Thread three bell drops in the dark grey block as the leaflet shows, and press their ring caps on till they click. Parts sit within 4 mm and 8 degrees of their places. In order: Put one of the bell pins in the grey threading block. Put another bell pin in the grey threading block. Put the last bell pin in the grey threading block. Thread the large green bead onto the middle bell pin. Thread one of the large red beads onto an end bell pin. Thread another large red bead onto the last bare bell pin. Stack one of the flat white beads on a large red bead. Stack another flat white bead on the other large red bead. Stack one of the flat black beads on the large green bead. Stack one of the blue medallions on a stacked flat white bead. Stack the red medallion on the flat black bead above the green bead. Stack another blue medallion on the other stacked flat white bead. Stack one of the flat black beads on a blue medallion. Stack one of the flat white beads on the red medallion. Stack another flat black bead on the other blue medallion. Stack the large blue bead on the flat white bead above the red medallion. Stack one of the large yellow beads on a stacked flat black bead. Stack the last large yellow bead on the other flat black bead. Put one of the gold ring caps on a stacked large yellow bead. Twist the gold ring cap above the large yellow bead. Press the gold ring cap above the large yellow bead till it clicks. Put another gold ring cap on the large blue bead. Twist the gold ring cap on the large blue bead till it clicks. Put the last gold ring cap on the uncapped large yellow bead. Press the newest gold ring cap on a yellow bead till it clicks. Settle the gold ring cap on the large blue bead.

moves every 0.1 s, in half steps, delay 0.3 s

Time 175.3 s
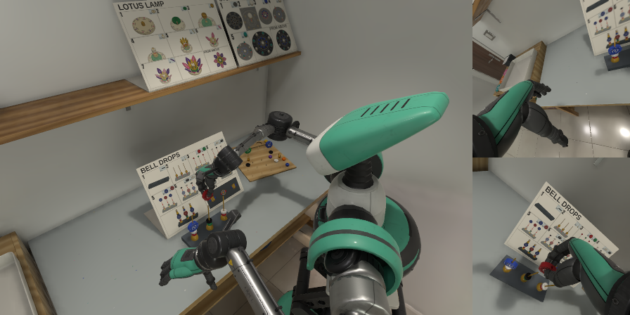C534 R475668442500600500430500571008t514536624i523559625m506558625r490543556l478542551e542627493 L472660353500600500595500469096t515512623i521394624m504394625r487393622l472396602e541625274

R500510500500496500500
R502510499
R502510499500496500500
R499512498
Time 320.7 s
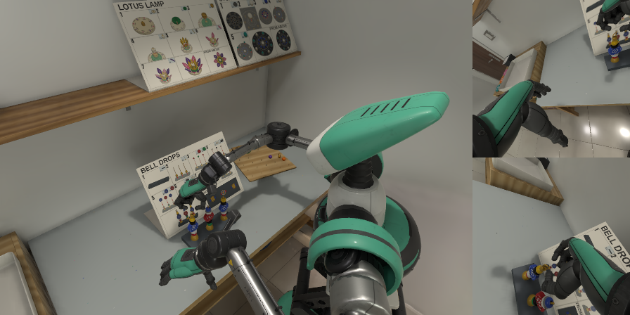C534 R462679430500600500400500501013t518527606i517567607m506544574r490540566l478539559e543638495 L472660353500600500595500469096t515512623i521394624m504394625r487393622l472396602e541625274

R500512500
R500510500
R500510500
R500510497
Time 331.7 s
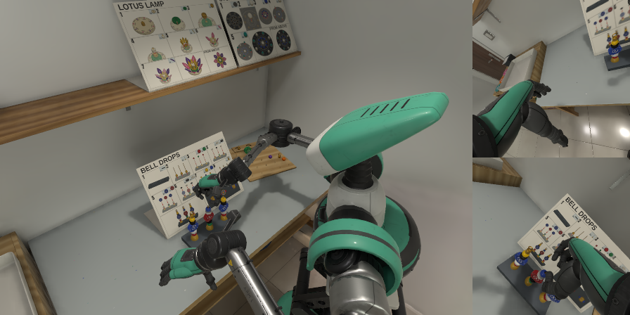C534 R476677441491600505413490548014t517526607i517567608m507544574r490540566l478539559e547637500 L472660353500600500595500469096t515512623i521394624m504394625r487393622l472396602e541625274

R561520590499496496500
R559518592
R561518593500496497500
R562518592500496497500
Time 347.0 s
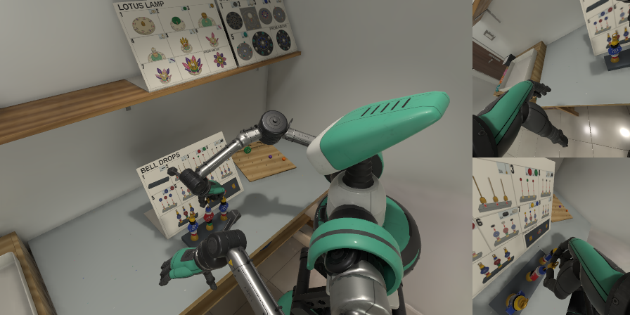C534 R476681442495600505553498585002t518533606i518557608m507545563r489543556l478542551e531613464 L472660353500600500595500469096t515512623i521394624m504394625r487393622l472396602e541625274

R498502501501490502500
R500500503500490500500
R501502502500490500500
R500502500501492502500
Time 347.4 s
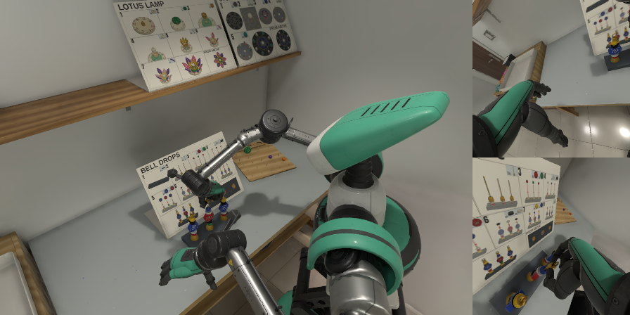C534 R476681442494600505547498588002t518533606i518557608m507545563r489543556l478542551e532612464 L472660353500600500595500469096t515512623i521394624m504394625r487393622l472396602e541625274

R499502498501492502500
R499502498500490500500
R500502500500490500500
R500500503501490502500
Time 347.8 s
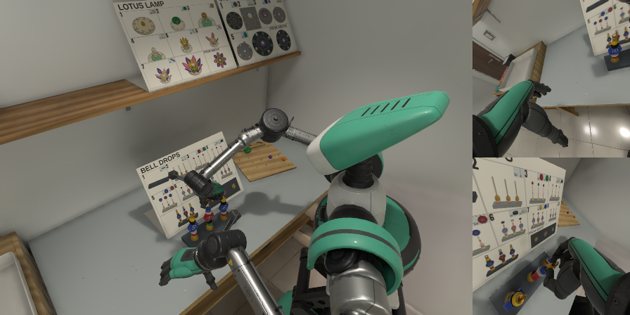C534 R475682442493600505541498591002t518533606i518557608m507545563r489543556l478542551e532612465 L472660353500600500595500469096t515512623i521394624m504394625r487393622l472396602e541625274

R498500501501490502500
R500500500500490500500
R500502500500492500500e504492502
R498502501501492502500e504492502
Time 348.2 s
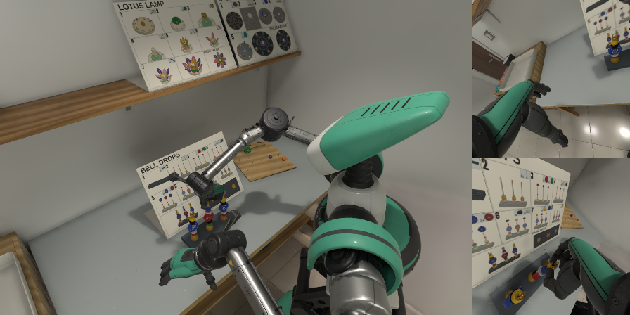C534 R475682442493600505535498594002t518533606i518557608m507545563r489543556l478542551e532611466 L472660353500600500595500469096t515512623i521394624m504394625r487393622l472396602e541625274

R498502501501490502500e503492500
R500500500501490502500
R500500500500490500500
R500500500500490500500
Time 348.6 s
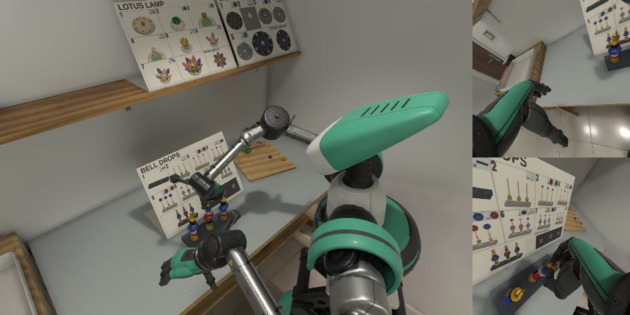C534 R475683442492600505528498596002t518533606i518557608m507545563r489543556l478542551e533610467 L472660353500600500595500469096t515512623i521394624m504394625r487393622l472396602e541625274

R500502500501490502500
R500502500501492502500
R501504502500494500500
R503506500500496500500
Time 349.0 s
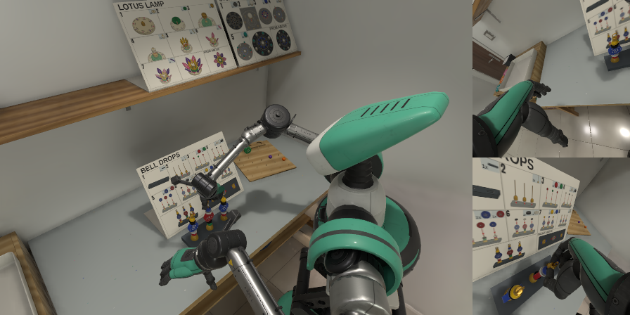C534 R475683442491600505521497598002t518533606i518557608m507545563r489543556l478542551e534609468 L472660353500600500595500469096t515512623i521394624m504394625r487393622l472396602e541625274

R504508502
R504508502
R504506502
R504506502
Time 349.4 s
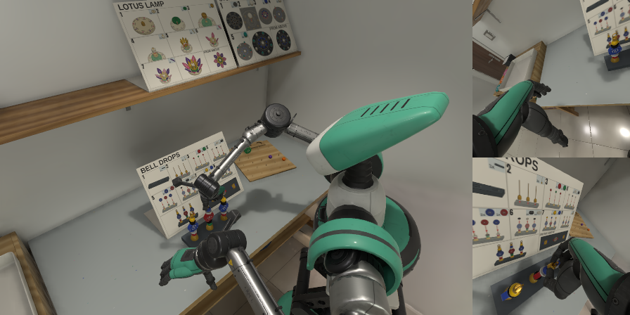C534 R475684442490599505516497599002t518533606i518557608m507545563r489543556l478542551e534608468 L472660353500600500595500469096t515512623i521394624m504394625r487393622l472396602e541625274

R503508500
R503500500
hold
hold
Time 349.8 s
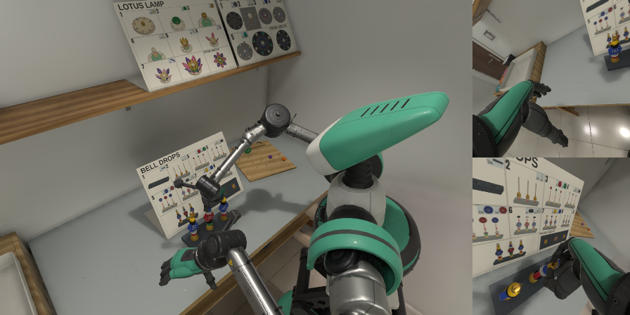C534 R475685443490599505516497599002t518533606i519557607m507545563r489543556l478542551e534609469 L472660353500600500595500469096t515512623i521394624m504394625r487393622l472396602e541625274

R500498500
hold
hold
R503488500
R503476500t501504498
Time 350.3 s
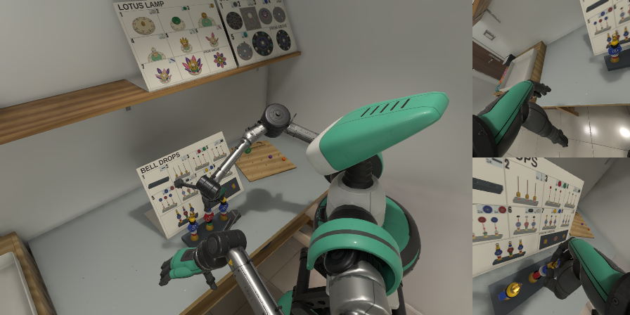C534 R476685443490599505516497599002t518533607i519557607m507545563r489543556l478542551e534609469 L472660353500600500595500469096t515512623i521394624m504394625r487393622l472396602e541625274

R503472497
R505478496
hold
hold
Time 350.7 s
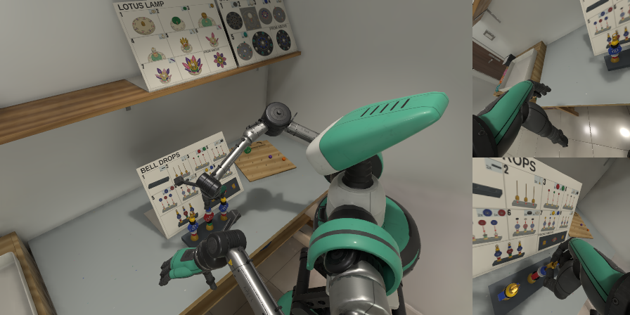C534 R476682443490599505516497599002t518533607i519557607m507545563r489543556l478542551e535608470 L472660353500600500595500469096t515512623i521394624m504394625r487393622l472396602e541625274

hold
R500498500
hold
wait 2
R500500500500498500500
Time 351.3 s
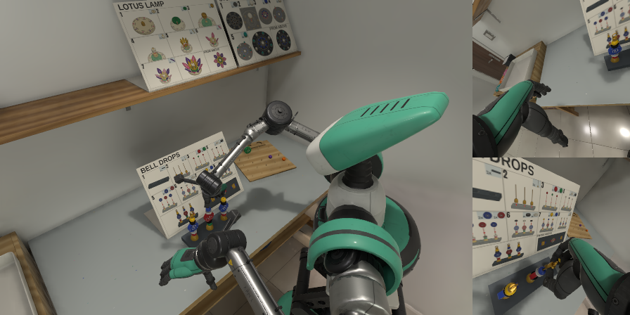C534 R476680442490599505516497599002t519533607i519557607m507545563r489543556l478542551e535607470 L472660353500600500595500469096t515512623i521394624m504394625r487393622l472396602e541625274

R500502500500494500500
R498504501500492500500
R498504501500490500500
R498504501500490500500
R500504500500490500500
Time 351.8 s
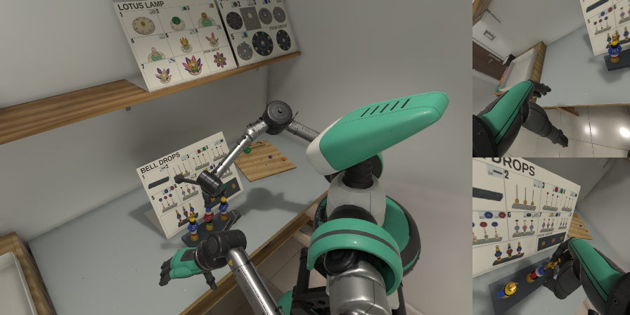C534 R476680442490599505515497599002t519533607i519557607m507545563r489543556l478542551e535606470 L472660353500600500595500469096t515512623i521394624m504394625r487393622l472396602e541625274

R498504501500490500500
R498502501500490500500
R500502500498492501500
R499504498498492501500
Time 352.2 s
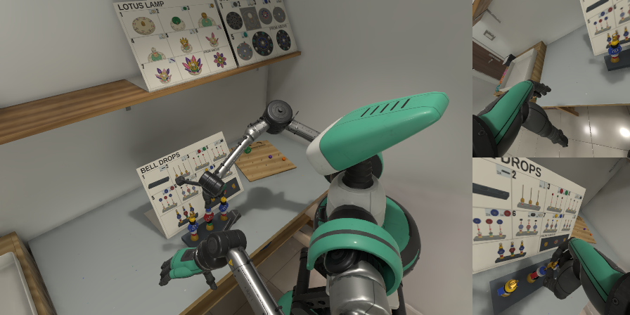C534 R476682442490599504508497600002t519533607i519557607m507545563r489543556l478542551e536606471 L472660353500600500595500469096t515512623i521394624m504394625r487393622l472396602e541625274

R497504500500490500500
R498504501502490499500
R500504500500490500500
R500504500500490500500
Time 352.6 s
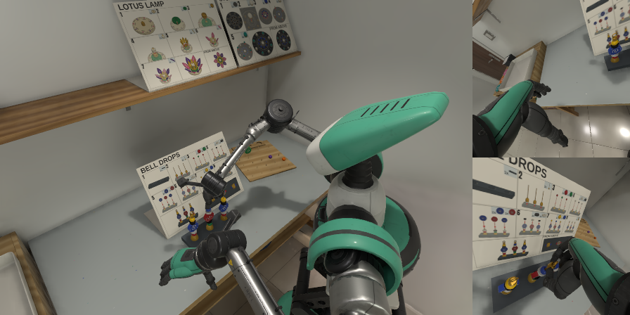C534 R476682442489599503501498600002t519533607i519557607m507545563r489543556l478542551e536606472 L472660353500600500595500469096t515512623i521394624m504394625r487393622l472396602e541625274

R500504503500492500500
R503506503
R503508503
R503508503e502496499
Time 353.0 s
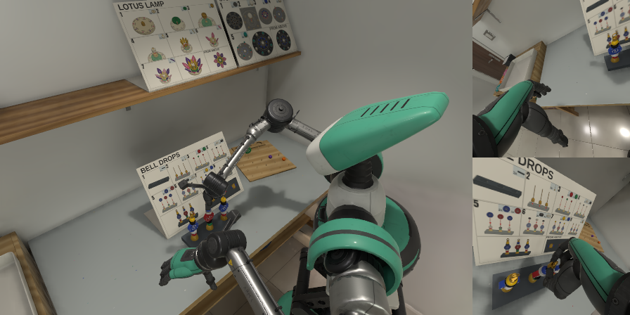C534 R475683442490599502494497600002t519533607i519557607m507545563r489543556l478542551e537606473 L472660353500600500595500469096t515512623i521394624m504394625r487393622l472396602e541625274

R503508503
R503506503
R503508500
R500508500
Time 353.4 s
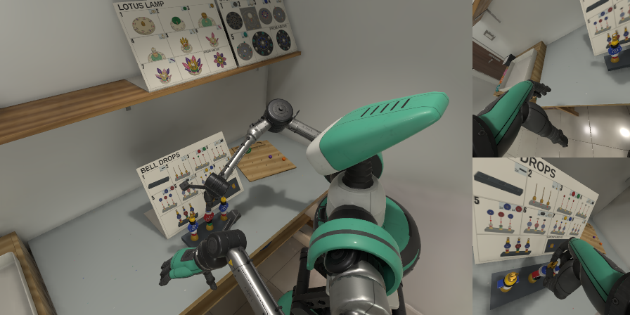C534 R476685443490599502492497600002t519533607i519557607m507545563r489543556l478542551e537606474 L472660353500600500595500469096t515512623i521394624m504394625r487393622l472396602e541625274

R500506500
R500502500
hold
hold
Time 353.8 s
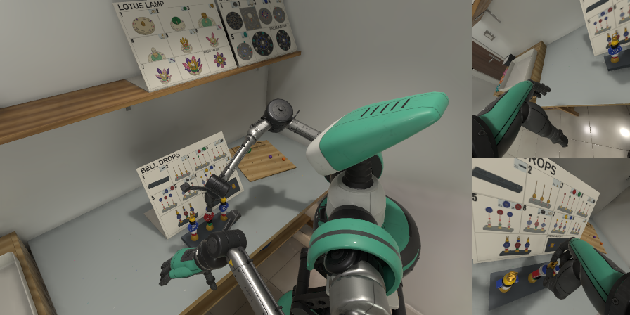C534 R476687443490599502492497600002t519533607i519557607m507545563r489543556l478542551e537607474 L472660353500600500595500469096t515512623i521394624m504394625r487393622l472396602e541625274

Rt500504498i501496498
Rt500501499i500499499
Rt500499500i500501500
Rt500498500i500501500
Rt500497500i500501500
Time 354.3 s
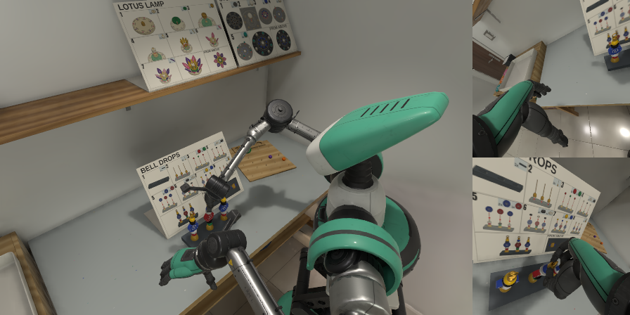C534 R476687443490599502492497600002t519533607i519557607m507545563r489543556l478542551e537607474 L472660353500600500595500469096t515512623i521394624m504394625r487393622l472396602e541625274

Rt500497501i500502500
Rt500495500i499506500m500500501r500499501l500500501
Rt499495499i499508500m500499505r500498504l500498504
R500500500t499498499m500499506r500499503l500499503
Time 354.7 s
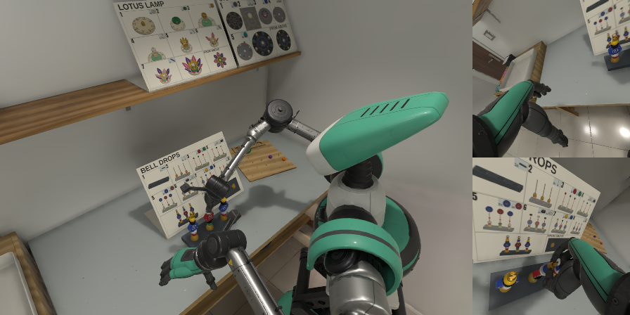C534 R476687443490599502492497600005t519531607i519558607m507545563r489543556l478542551e537607474 L472660353500600500595500469096t515512623i521394624m504394625r487393622l472396602e541625274

Rm500500506r500499506l501499504
R500498500m499500506
R500482500m499500505r500500504l501498504
R502466499r500500502
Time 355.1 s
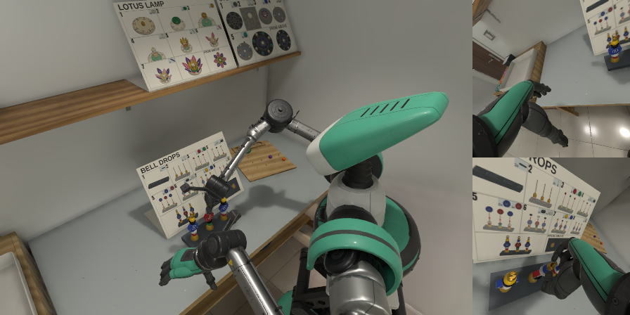C534 R476687443490599502492497600014t518526606i518566607m507544567r490541559l478541553e537607474 L472660353500600500595500469096t515512623i521394624m504394625r487393622l472396602e541625274

R502456496m500500502r500500502l501499503
R502456493503500497500
R500468482509500492500r500500502
R499484469511502488500r500499501l500500501
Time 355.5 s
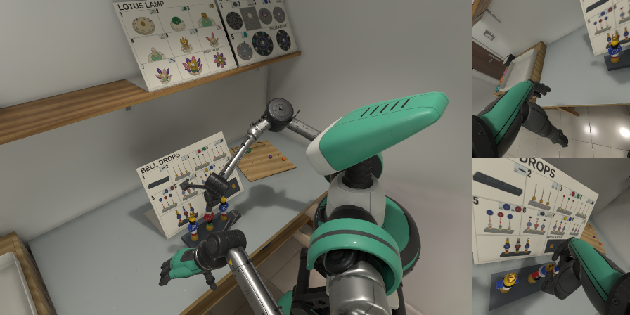C534 R476684443490599502492497600013t518527606i517567607m506544573r490541564l478539558e537605474 L472660353500600500595500469096t515512623i521394624m504394625r487393622l472396602e541625274

R499496466509502486500
R499498474508500491500
R499498487506500495500
hold
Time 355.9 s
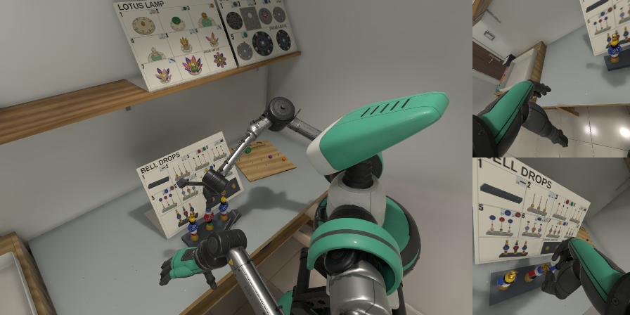C534 R476677440494600507492493599013t518527606i517567607m506544574r490541566l479539559e536604469 L472660353500600500595500469096t515512623i521394624m504394625r487393622l472396602e541625274

R501498502500500500500
hold
hold
hold
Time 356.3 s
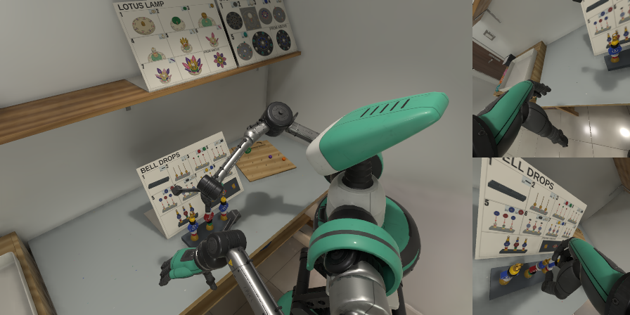C534 R476677436499599511492489599013t518527606i517567607m506544574r490540566l479539560e534605464 L472660353500600500595500469096t515512623i521394624m504394625r487393622l472396602e541625274

R501500502500492500500e503492500
R500500503499484498500
R500500506499474498500
R500500506499468498500
